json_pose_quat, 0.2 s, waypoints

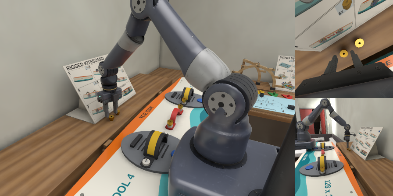R 555 -143 42, 0 0 -100, -27 -96 0, 43. Base. Camera 83 482 477, 37 -83 -42, -91 -42 3
{"arm": {"position": [0.555, -0.143, 0.042], "rotation": [0.001, -0.991, 0.135, 0.000], "gripper": 0.043}, "base": [0.000, 0.000, 0.000]}

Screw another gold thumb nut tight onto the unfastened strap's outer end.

{"arm": {"position": [0.556, -0.143, 0.028], "rotation": [0.001, -0.991, 0.135, -0.001]}}
